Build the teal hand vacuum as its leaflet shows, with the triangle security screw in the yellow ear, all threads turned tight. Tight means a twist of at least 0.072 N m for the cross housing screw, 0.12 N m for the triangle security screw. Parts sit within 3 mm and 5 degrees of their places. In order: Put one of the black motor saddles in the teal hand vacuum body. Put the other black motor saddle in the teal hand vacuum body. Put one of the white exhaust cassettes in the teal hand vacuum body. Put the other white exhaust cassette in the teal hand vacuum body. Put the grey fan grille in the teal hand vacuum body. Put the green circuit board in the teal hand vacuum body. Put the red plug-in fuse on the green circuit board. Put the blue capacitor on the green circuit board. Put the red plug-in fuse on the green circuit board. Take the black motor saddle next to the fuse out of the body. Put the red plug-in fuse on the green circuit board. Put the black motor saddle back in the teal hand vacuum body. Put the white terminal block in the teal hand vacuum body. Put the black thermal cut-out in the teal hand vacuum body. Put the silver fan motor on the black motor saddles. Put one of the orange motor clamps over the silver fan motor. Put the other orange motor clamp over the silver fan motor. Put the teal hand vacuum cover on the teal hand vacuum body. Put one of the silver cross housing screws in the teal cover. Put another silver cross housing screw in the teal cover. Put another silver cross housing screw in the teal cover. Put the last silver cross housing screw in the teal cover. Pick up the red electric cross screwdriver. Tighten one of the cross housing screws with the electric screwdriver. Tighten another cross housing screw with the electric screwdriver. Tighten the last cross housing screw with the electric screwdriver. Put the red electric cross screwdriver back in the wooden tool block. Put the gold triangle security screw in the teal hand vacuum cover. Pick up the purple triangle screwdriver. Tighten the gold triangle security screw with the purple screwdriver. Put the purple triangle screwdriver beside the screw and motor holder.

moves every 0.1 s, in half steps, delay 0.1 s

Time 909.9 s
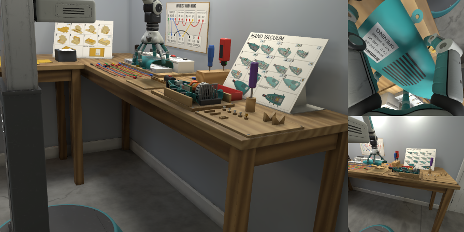C516 R478559681500600500450500587158t500381627i566479647m557578643r443578644l432480647e442408640

R563484398
R563486398
R561488397
R563488398
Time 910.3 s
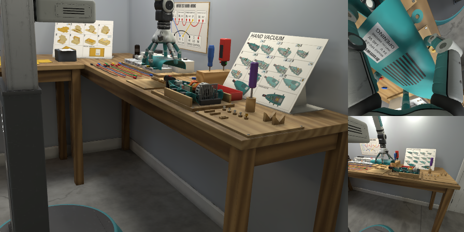C516 R492556659500600500451500587158t500381627i566479647m557578643r443579644l432480647e449405628

R563488398
R563488398
R563488398
R563490398
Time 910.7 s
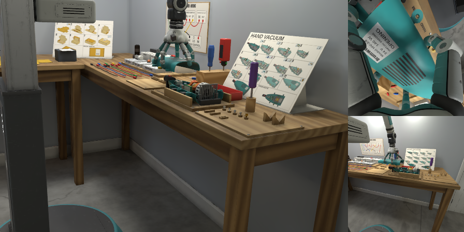C516 R506554637500600500451500587158t500381627i566479647m557578643r443579644l432480647e455405615

R561494401
R555496407
R549498417
R544498428
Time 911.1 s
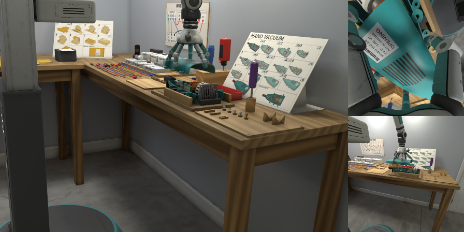C516 R519553616500600500451500587158t500381627i566479647m557578643r443579644l432480647e460408604

R537500440500502500500
R530504451
R520508463
R513510475498500499500
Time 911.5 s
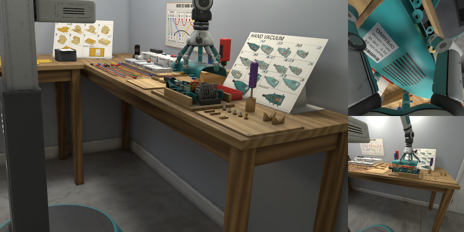C516 R527554603500600500452500588158t500381627i566479647m557578643r443578644l432480647e464412598

R506506487
R500500496
hold
hold
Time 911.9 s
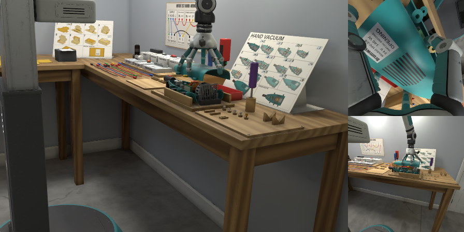C516 R528555601500600500452500588158t500381627i566479647m557578643r443579644l432480647e465412598

hold
hold
R496498502
hold
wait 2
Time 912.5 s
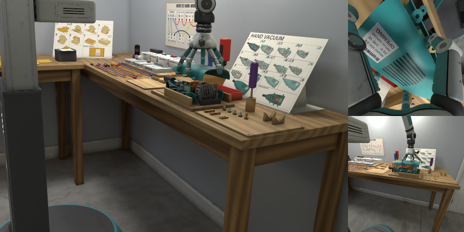C516 R528555602500600500452501588158t500381627i566479647m557578643r443579644l432480647e465412598

R488508493
R478518486503500499500
R474526484
R476530485
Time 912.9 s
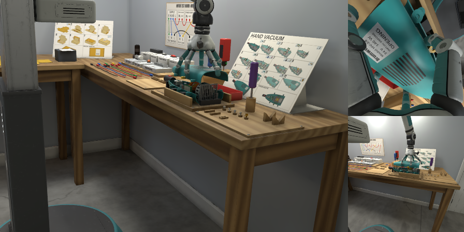C516 R525558600501600501452500588158t500381627i566479647m557578643r443579644l432480647e465413596

R485530491501500498500
R493524496
R497516498
R498510499
